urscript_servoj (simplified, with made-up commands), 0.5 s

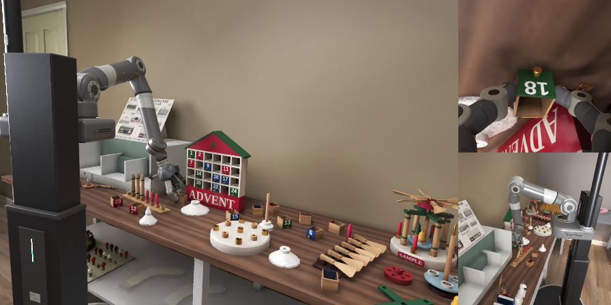R joints -6 66 -23 121 7 -18 -9, 468 -215 38, 16 -37 -92, 98 19 9, 37, tips 0 -31 176, 30 116 164, 0 29 178, -30 116 164. Torso joints 935. Base. Camera -847 -867 517, 95 28 -16, 29 -96 5
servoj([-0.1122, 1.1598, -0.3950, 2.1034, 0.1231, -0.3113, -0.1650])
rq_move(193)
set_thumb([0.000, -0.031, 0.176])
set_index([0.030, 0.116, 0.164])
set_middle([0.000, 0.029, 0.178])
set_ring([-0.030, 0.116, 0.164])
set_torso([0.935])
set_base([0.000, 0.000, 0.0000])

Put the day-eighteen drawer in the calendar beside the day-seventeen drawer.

servoj([-0.1156, 1.1252, -0.4021, 2.1255, 0.1126, -0.2989, -0.1729])
rq_move(218)
set_thumb([0.000, 0.001, 0.163])
set_index([0.030, 0.101, 0.174])
set_middle([0.000, -0.017, 0.156])
set_ring([-0.030, 0.101, 0.174])
set_base([0.000, 0.000, 0.0002])
